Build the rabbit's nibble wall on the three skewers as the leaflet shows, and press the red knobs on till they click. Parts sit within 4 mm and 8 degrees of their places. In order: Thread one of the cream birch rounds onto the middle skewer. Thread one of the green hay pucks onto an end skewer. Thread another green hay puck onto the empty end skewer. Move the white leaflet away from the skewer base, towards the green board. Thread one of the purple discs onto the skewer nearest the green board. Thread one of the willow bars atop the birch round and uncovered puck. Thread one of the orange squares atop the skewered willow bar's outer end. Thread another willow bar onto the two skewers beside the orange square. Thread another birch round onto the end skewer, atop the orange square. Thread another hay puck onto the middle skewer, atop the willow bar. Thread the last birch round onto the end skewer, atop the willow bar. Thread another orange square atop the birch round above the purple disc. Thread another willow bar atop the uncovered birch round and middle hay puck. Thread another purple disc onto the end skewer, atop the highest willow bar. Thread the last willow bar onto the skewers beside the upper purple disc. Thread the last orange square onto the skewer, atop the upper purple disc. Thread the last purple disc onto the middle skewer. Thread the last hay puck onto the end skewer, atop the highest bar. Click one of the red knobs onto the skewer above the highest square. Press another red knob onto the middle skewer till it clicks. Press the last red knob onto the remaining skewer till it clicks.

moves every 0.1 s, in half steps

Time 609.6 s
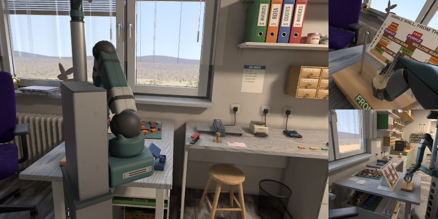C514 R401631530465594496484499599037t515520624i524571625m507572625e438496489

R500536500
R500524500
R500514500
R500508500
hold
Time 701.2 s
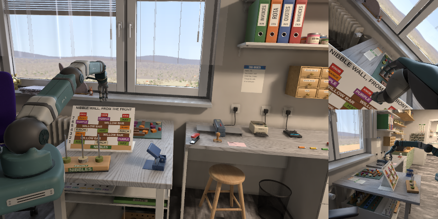C514 R405569597499600493507507600057t515511625i524583626m506583625e402522483

R545490438502516506500
R557500420502520506500
R563508414502522506500
R563514414503524508500
R565520415501526509500
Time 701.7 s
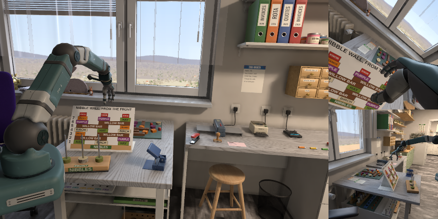C514 R416568580493600496522505597059t515509625i524584626m506584625e406499465

R565522415501526509500
R566524416503526508500
R566528419504526507500
R569530420504528507500
R571532423506530508500
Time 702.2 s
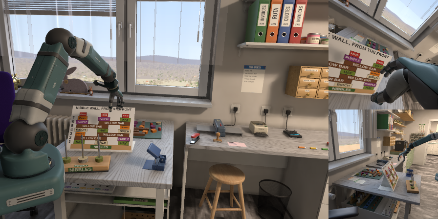C514 R434575557485599504547503588059t515509625i524584626m506584625e410489449

R573534426506530508500
R574536428506530508500
R577538431507532507500
R580540436507532507500
R583542441509532506500
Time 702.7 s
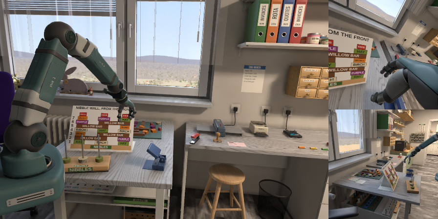C514 R452585540480597516569502572059t515509625i524584626m506584625e414486442

R587546446509532506500
R588548452508530504500
R590548458509530503500
R589550464509528503500
R584552467509526503500
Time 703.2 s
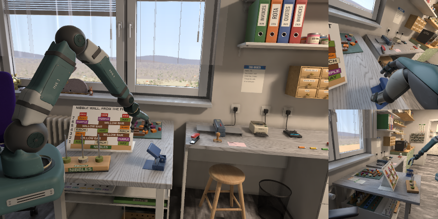C514 R471596530482594528585501553059t515509625i524584626m506584625e423489443

R569550477506520501500
R550540485504512499500
R526522492502506499500
hold
hold
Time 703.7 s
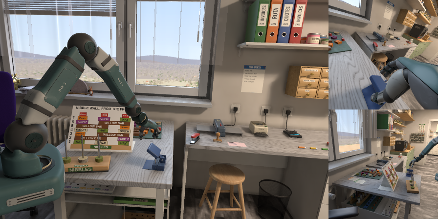C514 R484605526484593534591500541059t515509625i524584626m506584625e429493447

hold
B501500499
B505500494
B512500485
B521500474
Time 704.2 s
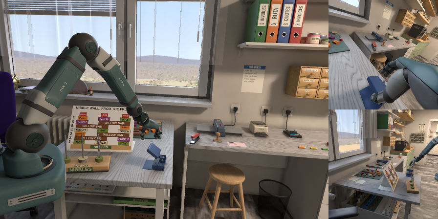C514 R488605525485593534592500540059t515509625i524584626m506584625e432493447

R504502499 B529499464
B537498454
B544498446
B550497441
R502500499 B555497433
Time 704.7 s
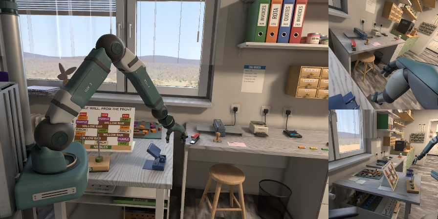C514 R526605515491593536597500524059t515509625i524584626m506584625e457493447

B559496427
B563495423
B567495419
B569495419
R502500499502502499500 B570495416
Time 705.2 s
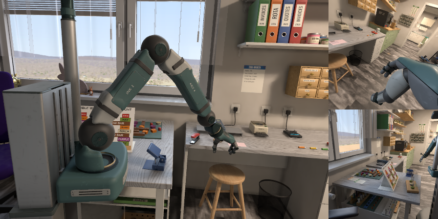C514 R583605484502593537600500496059t515509625i524584626m506584625e498493438

B569494415
B569494416
R499500498 B567495421
B564495425
B559496428
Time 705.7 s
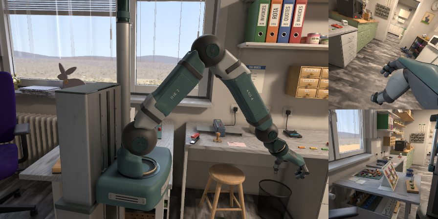C514 R632605435513593535594500466059t515509625i524584626m506584625e536493416

R497498499500500500500 B554496434
B549497441
B543497449
B536498458
B528498467
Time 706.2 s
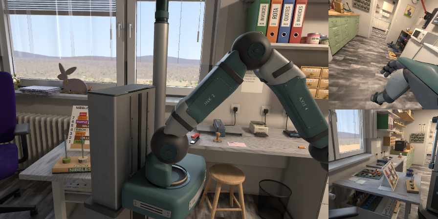C514 R655605393520593532585500447059t515509625i524584626m506584625e558493395

R498498501 B520499476
B512499486
R498500504
hold
hold
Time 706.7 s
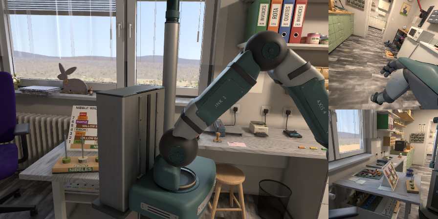C514 R660605385521593531583500444059t515509625i524584626m506584625e563493390

hold
hold
hold
hold
hold
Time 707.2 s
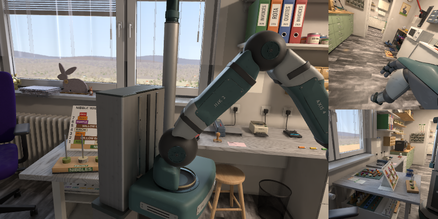C514 R660605384522593531582500443059t515509625i524584626m506584625e563493390

B500500501
B502500503
B504500507
B506500513
B508500519
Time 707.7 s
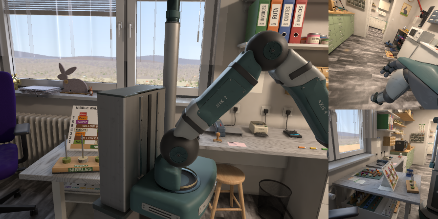C514 R661605386521593531583500444059t515509625i524584626m506584625e565493390

B511500523
R500500500500500500500 B514500527
B517501532
R501500502 B519501537
B521501541
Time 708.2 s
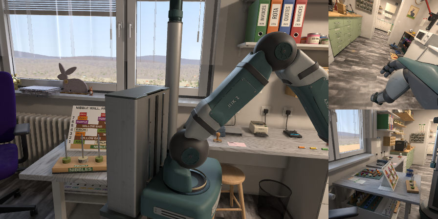C514 R669605398518593533588500453059t515509625i524584626m506584625e572493393

B522501545
B525501551
B527502555
B530502559
R499500503 B532502562
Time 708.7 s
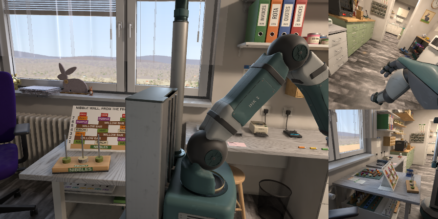C514 R679605422512593536595500468059t515509625i524584626m506584625e585493400

B533503564
B535503569
B537503570
B538503572
B540504575
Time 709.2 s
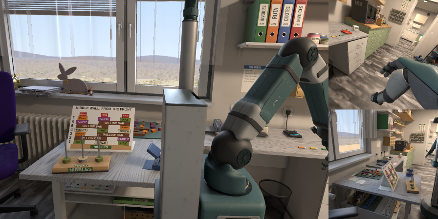C514 R687605458503592538600500492059t515509625i524584626m506584625e600493414

B541504577
B543504578
B544504579
B545504581
B545504583
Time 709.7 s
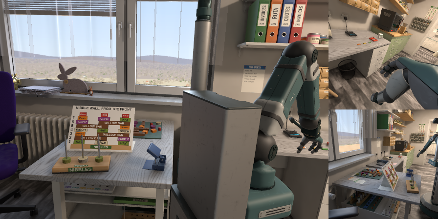C514 R685605497493592537598500518059t515509625i524584626m506584625e614493435

R498500501 B546505586
B547505587
B548505586
B548505586
B549505589
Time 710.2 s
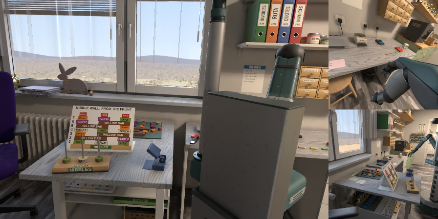C514 R667605547481592533586500551059t515509625i524584626m506584625e622493462

B549505588
B549505588
B548505589
B548505589
B548505589
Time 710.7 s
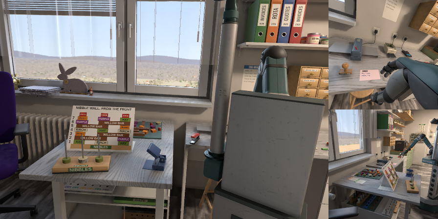C514 R635605585471592525565500576059t515509625i524584626m506584625e620493490

B548505587
B548505586
B547505583
B546504582
B545504580
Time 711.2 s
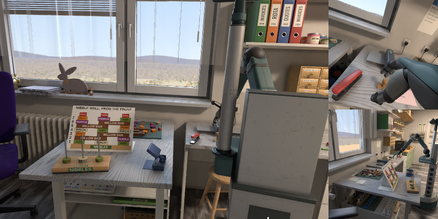C514 R593605611465592514537500593059t515509625i524584626m506584625e610493516

B544504579
B543504577
B542504573
B540503570
R500500500 B539503567
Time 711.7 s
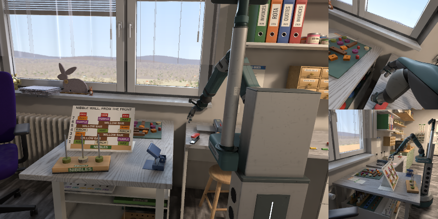C514 R550605622462593503508500600059t515509625i524584626m506584625e594493535

B537503565
B536503563
B534502558
B532502554
B530502552
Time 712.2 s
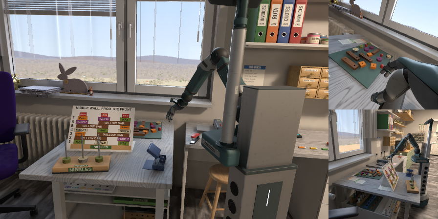C514 R514605621463593494484500599059t515509625i524584626m506584625e577493547

B529502549
R500500500 B527501544
B525501539
R503498501 B522501537
B520501534
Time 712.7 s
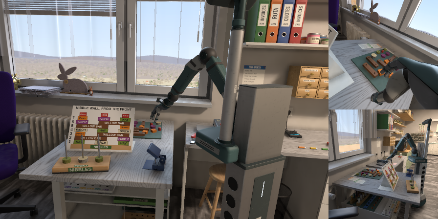C514 R488605615464593488467500594059t515509625i524584626m506584625e562493554

B518501531
B516501527
B513501523
B511500520
B509500516
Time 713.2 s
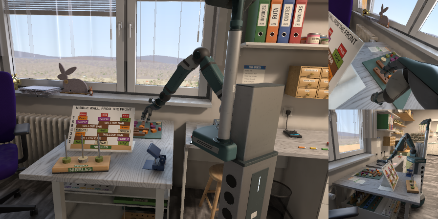C514 R474605610466593484458500591059t515509625i524584626m506584625e554493556

R501500502 B507500513
B504500509
hold
hold
hold
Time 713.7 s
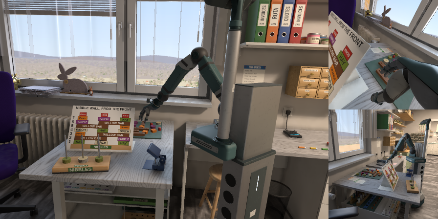C514 R470605609466593483456500590059t515509625i524584626m506584625e552493557

hold
hold
hold
hold
hold
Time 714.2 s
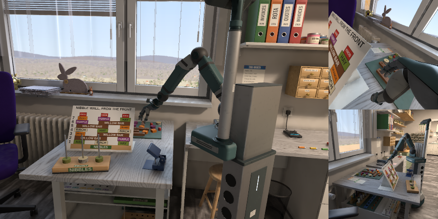C514 R470605608466593483455500589059t515509625i524584626m506584625e552493557

R502492518500502500500
R504488538500506500500
R507496568500512500500
R511510591500514500500
R512520603500516500500
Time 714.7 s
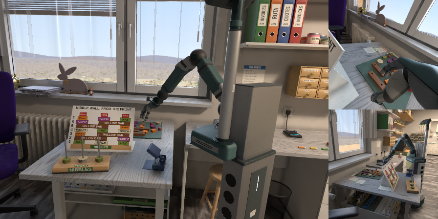C514 R472605623465593486463500593059t515509625i524584626m506584625e552496562

R515524604500516500500
R518526601500514500500
R521528602503514501500
R522532601501514502500
R525534601501514502500
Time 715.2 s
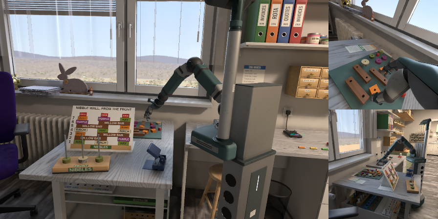C514 R475613649464593490475500597059t515509625i524584626m506584625e549507575

R527534600500514500500
R527536597500512500500
R529538596503512501500
R531542595503512501500
R531544592501512502500
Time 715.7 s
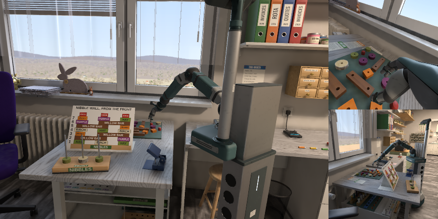C514 R482623674463593494486500599059t515509625i524584626m506584625e549522588

R531546588500512500500
R527542571501510502500
R519538553503506501500
R514528532
R507520517500502500500
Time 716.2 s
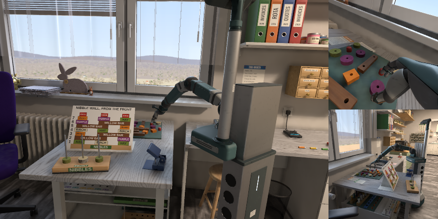C514 R487632688463593497492500600059t515509625i524584626m506584625e550537597

R504510507
hold
hold
hold
hold
R496524501t501504500i500495500m500495500
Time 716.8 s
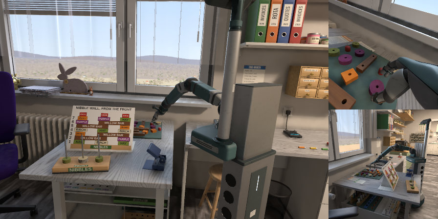C514 R487633688463593497493500600059t515509625i524584626m506584625e550538597

R494546502
R496548501t500505500i500495500m500495500
R500530500t500504500i500495500m500495500
R502512499t500504500i500495500m500495500
R500504500t500504500i500494500m500495500
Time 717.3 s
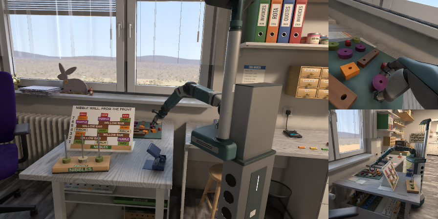C514 R486642688463593497493501600046t515515625i524576626m506576625e549545598

Rt500504500i500494500m500495500
Rt500501500i500494500m500495500
Rt500503499i499498499m500499499
R500500500t501511498i499496499m500497499
R500494500t501518496i499494498m500495498
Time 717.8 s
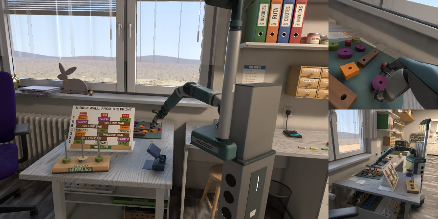C514 R486642688463593497493500600041t515517624i524572625m506574625e549545598

R500484500t501518496i499492498m500493498
R499466498t501518497i499490498m500492498
R499450496t501511499i499492499m500494499
R497424492500498500500
R495404486t501512498i499493499
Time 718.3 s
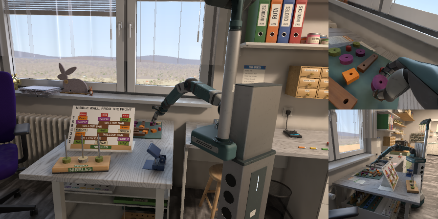C514 R486632687463593497492500600039t515518624i524572625m506573625e550537596

R493394478500496500500t501514498
R490396471500496500500
R485400464500496500500t502516497i499492498m500494498
R482404456499494498500t502517497i499491498m500493498
R481410447499492498500t502518497m500492498
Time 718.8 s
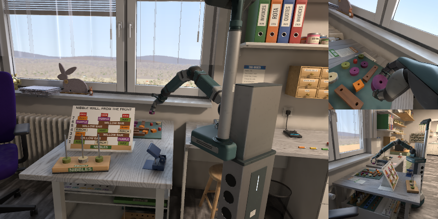C514 R483605680463593496489500599039t515518624i524572625m506573625e553518587

R478414440499492498500
R475420430500492500500
R473426424500490500500
R471432418499488498500
R472438415499488498500
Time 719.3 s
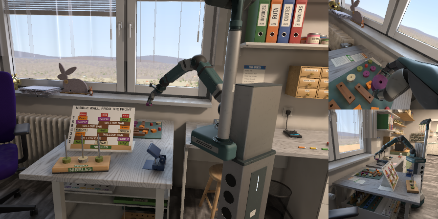C514 R478585662463593493480500598039t515518625i524572625m506573625e555502574

R468446410500488500500
R468452406498486501500
R467458404499486498500
R465464403499484498500
R464470401499484498500
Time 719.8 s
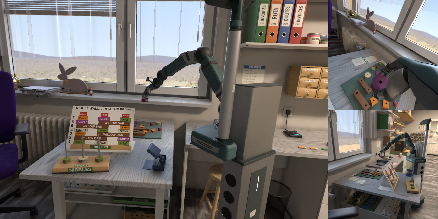C514 R470573638465593488468500595039t515518625i524572625m506573625e559491560

R465474398500484500500
R464478397500482500500
R461482396500482500500
R458488395497482499500
R460494394497482499500
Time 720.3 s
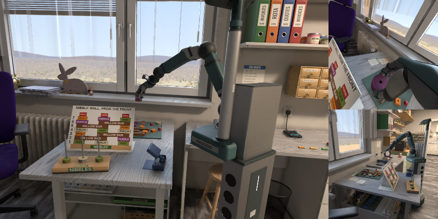C514 R461568612467593483454500589039t515518625i524572625m506573625e561486549

R458498395500480500500
R458502395500480500500
R457506397500480500500
R457508397500480500500
R455512398500480500500
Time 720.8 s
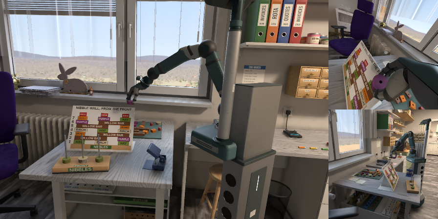C514 R451568586470593477438500579039t515518625i524572625m506573625e560485542

R453514399500480500500
R452518400500480500500
R453520399498480501500
R454524400498482501500
R453526402500482500500
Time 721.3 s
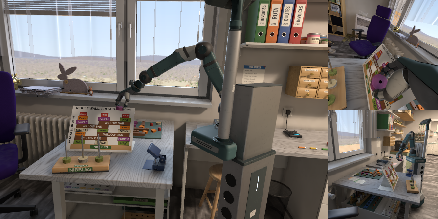C514 R439574561475593472426500567038t515519625i524572625m506572625e553487538

R451528403500482500500
R452532404500482500500
R450534406498482501500
R452538407498484501500
R454544410498484501500
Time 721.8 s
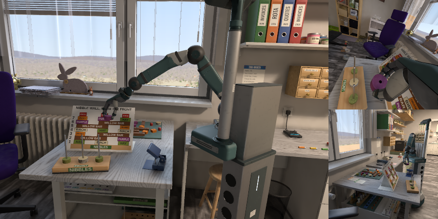C514 R427582537480593469416500554038t515519625i524572625m506572625e541494532

R457546415500486500500
R467544430500488500500
R476540451498492501500
R487530470t501515497i499492498m500495498
R493520486498498501500t501512498i499493499m500496499
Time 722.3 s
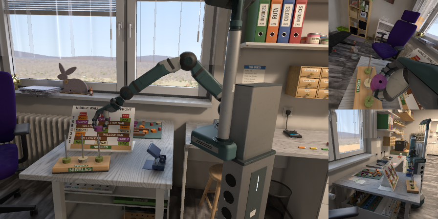C514 R419593522483593467411501546038t515519625i524572625m506572625e532502528

R498510494
hold
hold
R500500500
hold
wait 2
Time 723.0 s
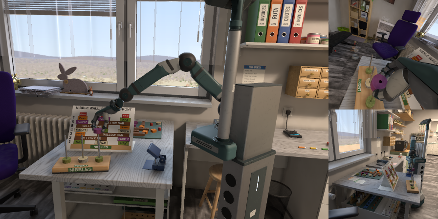C514 R419594521483593466411500546038t515519625i525573626m506572625e531502527

R498498501509490496500
R497498502517480493500
R497504502513484494500
R498510501505494497500
R501514502
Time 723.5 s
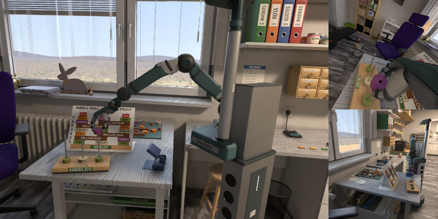C514 R418596521490596473407500537038t515519625i525573626m506572625e530504527

R500512500
R500512500
R502512499
R503512501
R500512500
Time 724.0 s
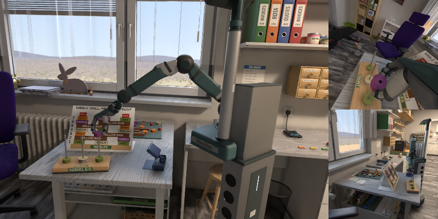C514 R419599521489596473407500537038t515519625i525573626m506572625e529505527

R500508500
hold
hold
hold
R501512502498502501500
R501528502
